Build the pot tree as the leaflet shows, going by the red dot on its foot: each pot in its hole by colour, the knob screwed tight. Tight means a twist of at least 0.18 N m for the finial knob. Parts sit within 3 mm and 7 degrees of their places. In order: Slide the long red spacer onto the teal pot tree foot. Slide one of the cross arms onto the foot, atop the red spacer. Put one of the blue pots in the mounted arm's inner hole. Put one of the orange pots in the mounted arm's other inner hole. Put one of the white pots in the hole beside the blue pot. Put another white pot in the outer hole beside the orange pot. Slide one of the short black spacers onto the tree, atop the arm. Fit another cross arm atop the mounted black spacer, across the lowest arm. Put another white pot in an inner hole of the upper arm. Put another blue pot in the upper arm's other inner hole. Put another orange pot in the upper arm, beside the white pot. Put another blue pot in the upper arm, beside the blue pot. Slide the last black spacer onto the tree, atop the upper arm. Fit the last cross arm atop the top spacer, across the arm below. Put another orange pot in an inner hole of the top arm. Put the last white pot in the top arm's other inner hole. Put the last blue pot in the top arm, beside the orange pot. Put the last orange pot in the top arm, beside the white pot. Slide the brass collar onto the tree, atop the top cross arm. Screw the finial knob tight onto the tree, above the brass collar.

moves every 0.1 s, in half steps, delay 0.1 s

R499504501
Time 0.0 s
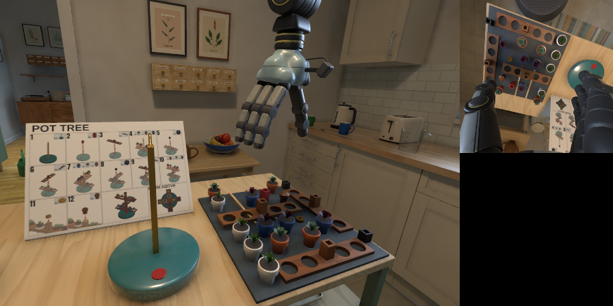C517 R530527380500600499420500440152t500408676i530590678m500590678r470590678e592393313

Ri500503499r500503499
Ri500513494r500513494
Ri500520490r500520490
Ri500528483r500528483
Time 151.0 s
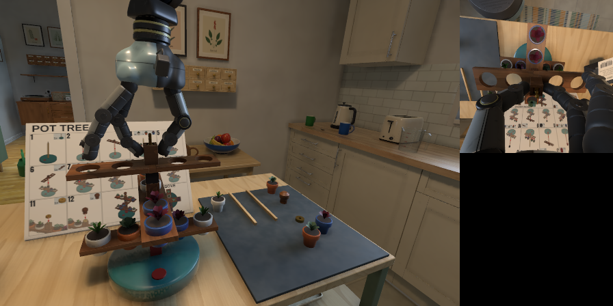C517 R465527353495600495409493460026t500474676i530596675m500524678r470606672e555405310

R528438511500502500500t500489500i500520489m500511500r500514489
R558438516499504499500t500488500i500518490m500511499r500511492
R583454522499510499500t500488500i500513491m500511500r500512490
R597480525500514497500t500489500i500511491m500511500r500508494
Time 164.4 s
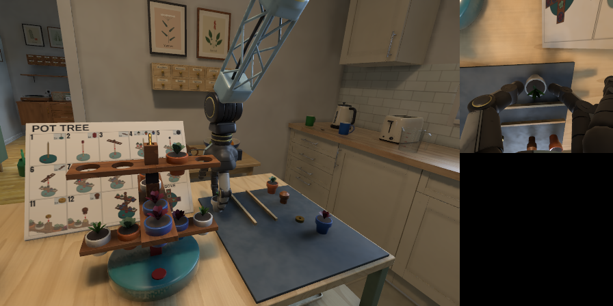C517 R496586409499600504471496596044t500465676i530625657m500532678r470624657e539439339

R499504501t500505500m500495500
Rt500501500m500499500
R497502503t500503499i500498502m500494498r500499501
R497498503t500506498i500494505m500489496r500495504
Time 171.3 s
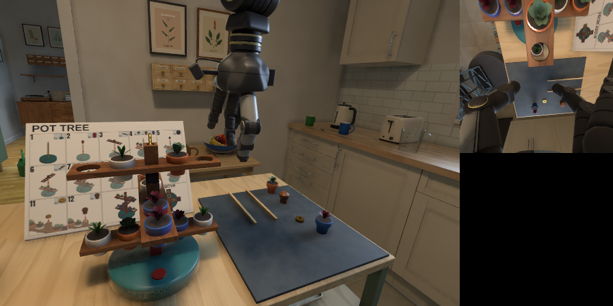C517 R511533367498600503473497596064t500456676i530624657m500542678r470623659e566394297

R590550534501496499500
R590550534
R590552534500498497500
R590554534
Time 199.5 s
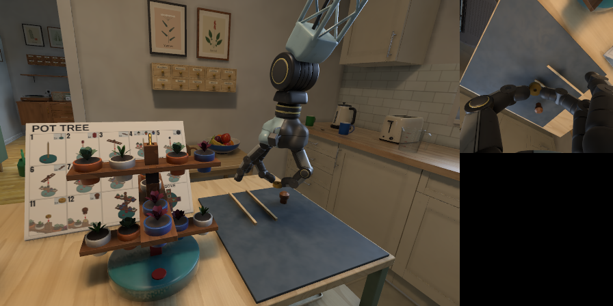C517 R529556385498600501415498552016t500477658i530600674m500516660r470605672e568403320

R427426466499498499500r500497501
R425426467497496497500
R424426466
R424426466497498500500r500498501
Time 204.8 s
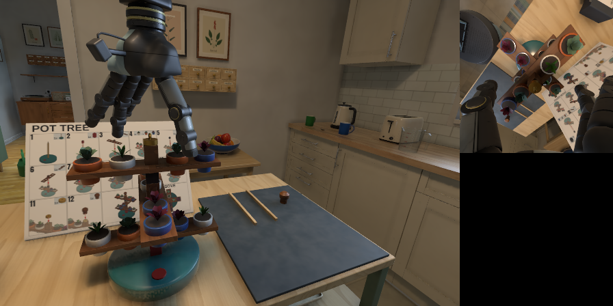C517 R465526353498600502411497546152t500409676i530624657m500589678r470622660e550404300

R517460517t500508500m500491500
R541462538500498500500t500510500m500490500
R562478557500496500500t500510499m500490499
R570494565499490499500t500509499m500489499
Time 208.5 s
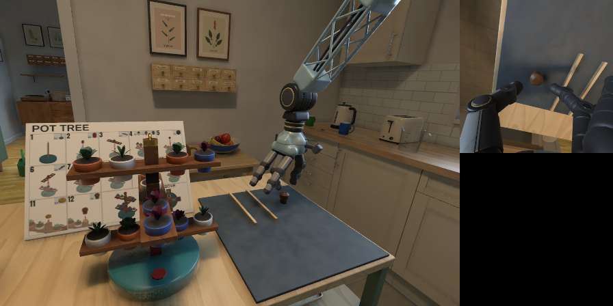C517 R552578426500600500420500440052t500461676i530625657m500536678r470625657e586429357

R497554503t500505500
R497542503t500505500m500495500
R499528501t500505500m500495500
R499520501t500505500m500495500
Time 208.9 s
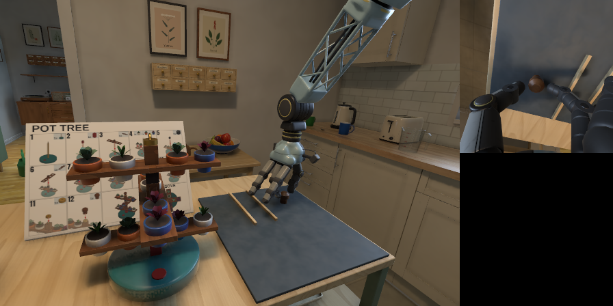C517 R552588426500600499420500439039t500467676i530625657m500530678r470625657e584434361

Rt500505500m500495500
Rt500505500m500495500
Rt500505500m500495500
Rt500502499m500497499
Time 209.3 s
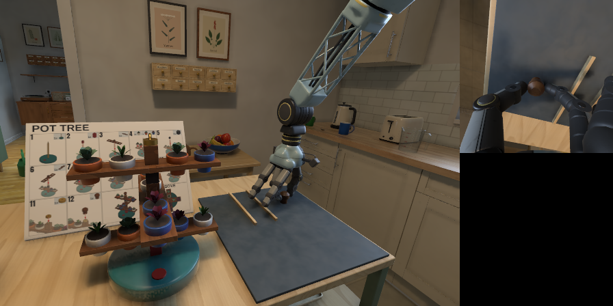C517 R552589426500600499420500439031t500471676i530625657m500526678r470625657e584435361

R497502503t500505498i500496503m500492497r500496503
R497496503t500508497i500493506m500486495r500493506
R499486501t500509497i500493506m500485495r500493506
R499472501t500510497i500492506r500492506
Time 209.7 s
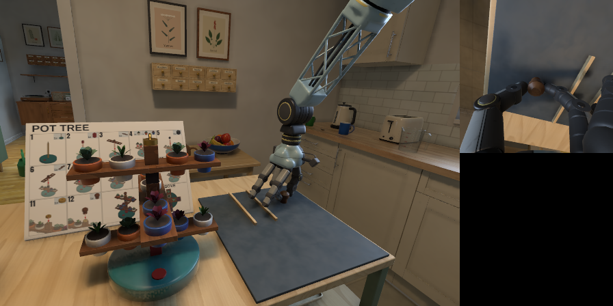C517 R552588426500600499421500439029t500472676i530620661m500525678r470620661e584433360

R494448497i500492506r500492506
R487428493i500492506r500492506
R473414481500496500500i500492505r500492505
R461412469500490500500i500492505r500492505
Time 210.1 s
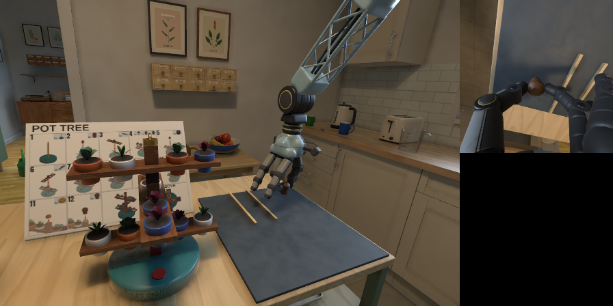C517 R549573424500600500421500439029t500473675i530610669m500524678r470610669e586425354

R448414459499480499500i500492505r500492505
R439420453499472499500i500492505r500492505
R437424450499466499500
R434426447499462499500
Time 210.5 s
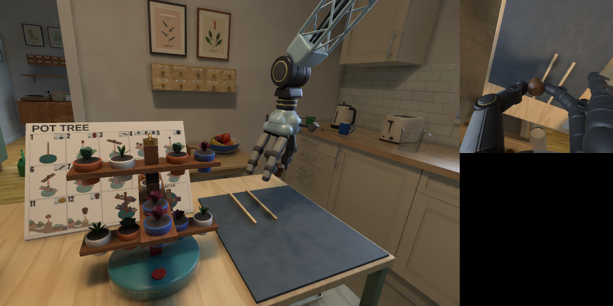C517 R539557416500600500431500427029t500473675i530601674m500524678r470601674e585414343

R434428447499460499500
R432430446497460500500
R432430446497462500500
R432430446499462501500
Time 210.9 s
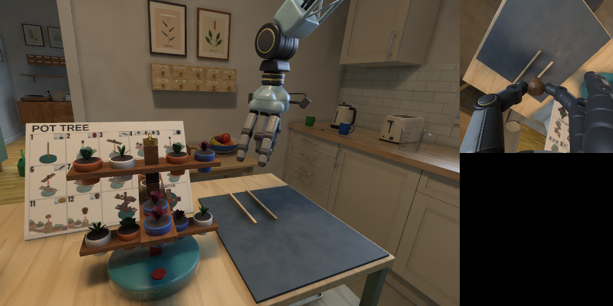C517 R526541404501600500455500411029t500473675i530599675m500524678r470599675e584407333

R432430446500462500500
R431432445499460499500
R430434443497460500500
R430436443497462500500
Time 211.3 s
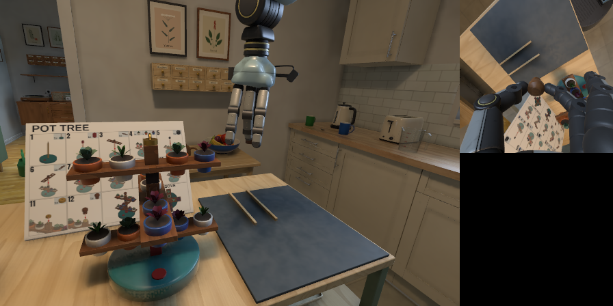C517 R512525392501600500483500402029t500473675i530599675m500524678r470599675e584402326

R430438443499462501500
R425440442500462500500
R423446439500462500500
R421452437499462499500e490480456
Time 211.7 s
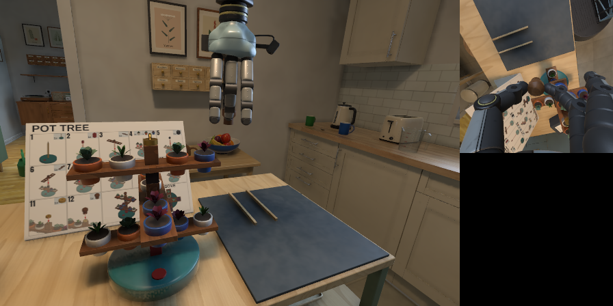C517 R497512379500600500510500401029t500473675i530599675m500524678r470599675e581399320

R420462433497462500500
R415472432499462501500
R414488430499466501500
R415504432500474500500
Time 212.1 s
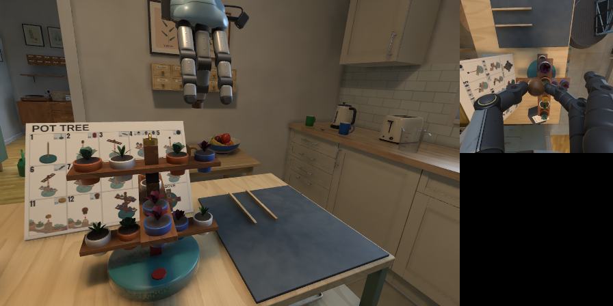C517 R480504365500600500538500407029t500473675i530599675m500524678r470599675e574400318

R425522442500484500500
R442534453500492500500
R465540473
R483538491
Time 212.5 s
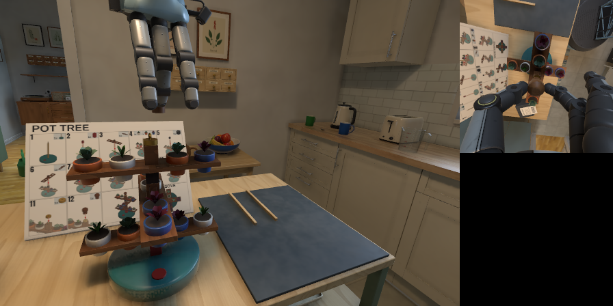C517 R466508353501600500547499412029t500473675i530599675m500524678r470599675e566404319

R494528500499500501500
R500518503
hold
R497506503
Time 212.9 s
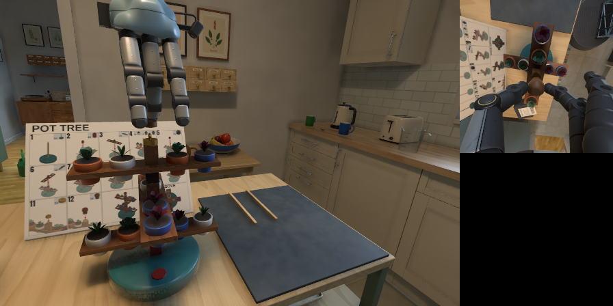C517 R465513352501600500547499412029t500473675i530599675m500524678r470599675e565405320

hold
hold
hold
R496508504499500499500
R493512504
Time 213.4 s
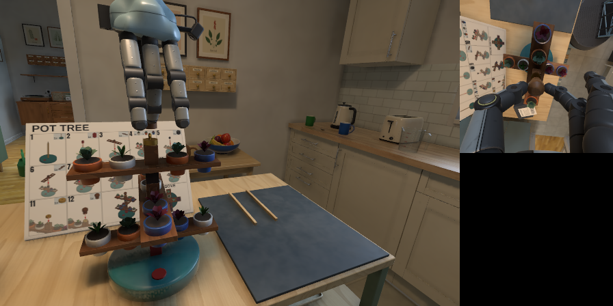C517 R465513352500600499547499412029t500473675i530599675m500524678r470599675e564405320

R493512504
R496508501
hold
hold
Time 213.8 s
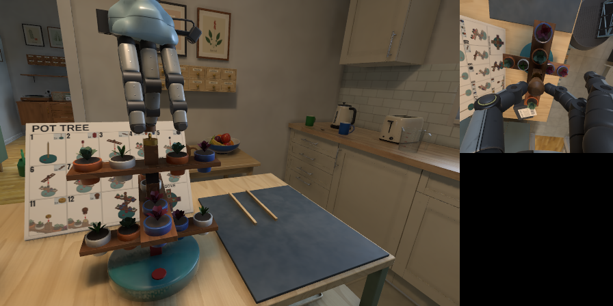C517 R464515352501600499547499412029t500473675i530599675m500524678r470599675e564406321

hold
R499504501
R501506501499500499500
R501510501
R499512501
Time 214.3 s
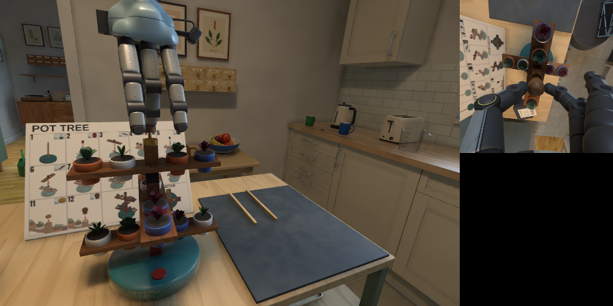C517 R465515352502600499547498412029t500473675i530599675m500524678r470599675e564406321

R497514503
R497512503
R497512503
R499510501
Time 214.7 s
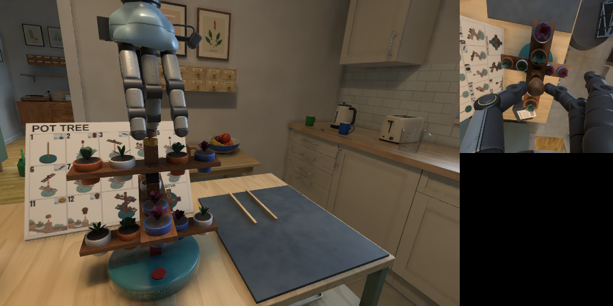C517 R464518352502600498547498412029t500473675i530599675m500524678r470599675e563407322

R499510501
R499504501
hold
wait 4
R499504501500538500500
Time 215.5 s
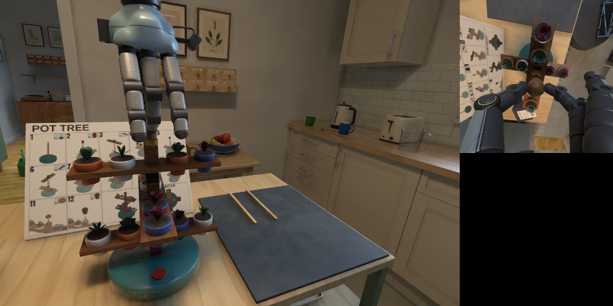C517 R465518352502600499547498412028t500473675i530599675m500524678r470599675e563407322

R499504501500576500500
R499504501500594500500
R499504501499596499500
R499504501500596497500
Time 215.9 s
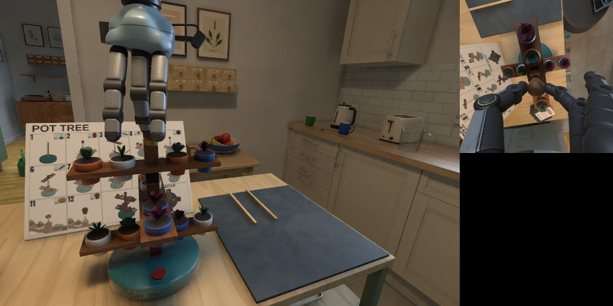C517 R464518352501600498489498401028t500472675i530599675m500524678r470599675e560405317

R499504501501594499500
R499504501501594499500
R499504501501596499500
R499504501500596497500
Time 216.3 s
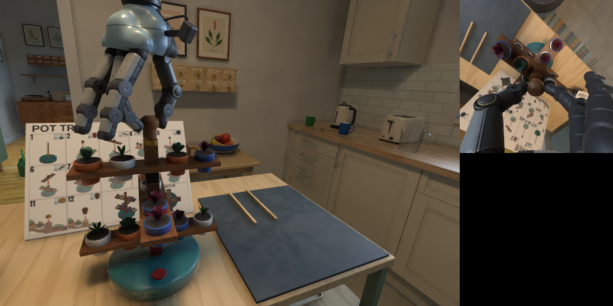C517 R464518352501600498428500431028t500472675i530599675m500524677r470599675e557404311

R497502500501596499500
R497504500500594500500
R497504500500594500500
R499502501500596497500
